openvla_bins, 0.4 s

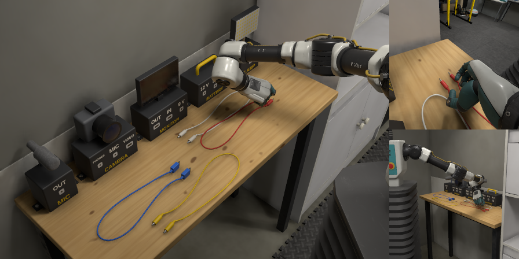R 211 -114 1536, 8 30 95, 99 12 -12, 14, tips 17 27 106, 17 67 107, 6 44 75, -10 40 67, -21 39 60. Base. Camera 1018, 1 -72 -69

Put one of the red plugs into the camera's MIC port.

136 130 156 128 129 129 38 128 128 128 128 128 128 128 128 128 128 128 128 128 128 128 128 128 128
